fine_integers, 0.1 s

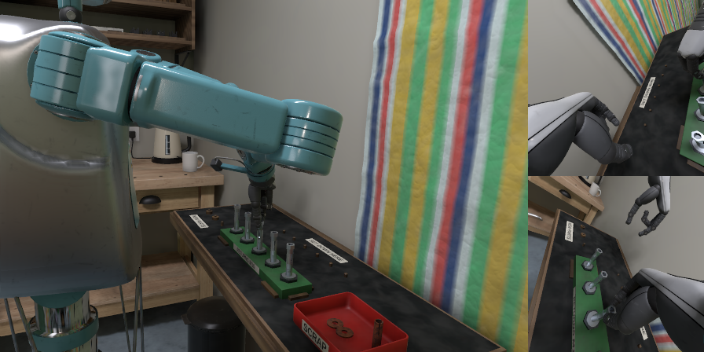R 432 9 117, -1 -1 -100, 68 73 -1, 4, tips 15 32 124, 16 58 125, 6 44 65. L 522 219 204, 0 0 -100, -86 51 0, 25, tips 15 -19 124, 15 -74 126, 6 -44 74. Base. Camera 37 -815 422, 43 88 -21, 90 -43 4
43164,923,11723,-11556,-29202,198,444,1479,3177,12391,1579,5819,12517,638,4423,6529,52248,21888,20427,15573,-27274,-33,2475,1492,-1911,12426,1525,-7414,12568,635,-4359,7402,0,0,0

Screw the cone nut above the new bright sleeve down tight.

43268,935,11712,-17953,-25793,13,0,1661,4169,12121,1689,4910,12212,635,4422,6326,52251,21899,20429,15574,-27276,-31,2408,1544,-1896,12420,1523,-7403,12565,633,-4366,7422,-1,12,0
